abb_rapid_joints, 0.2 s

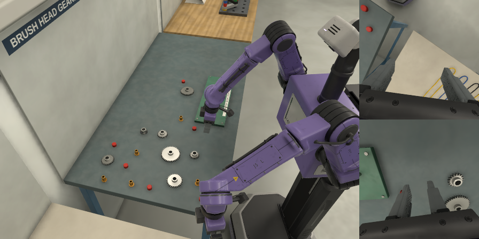R joints 156 -15 6 121 25 -33 18, 442 -184 96, 9 -3 -100, 21 98 -1, 34. L joints 155 2 -17 92 27 -75 6, 514 365 241, 0 0 -100, -7 100 0, 94. Torso joints 767. Base. Camera 618 713 1063, -4 -70 -71, -100 6 -1
T_ROB_R: MoveAbsJ [155.8,-14.6,5.9,121.3,25.2,-33.2,17.9], vmax, fine, tool0;
T_ROB_R: g_MoveTo 33.7;
T_ROB_L: MoveAbsJ [155.0,1.9,-17.3,92.0,27.1,-74.9,5.9], vmax, fine, tool0;
T_ROB_L: g_MoveTo 94.0;
Set_torso [766.5];
Set_base [0.0,0.0,0.0];

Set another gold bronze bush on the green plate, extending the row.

T_ROB_R: MoveAbsJ [151.9,-14.9,13.8,112.2,17.6,-38.8,29.6], vmax, fine, tool0;
T_ROB_L: MoveAbsJ [154.9,2.0,-17.3,91.9,27.2,-75.0,5.9], vmax, fine, tool0;
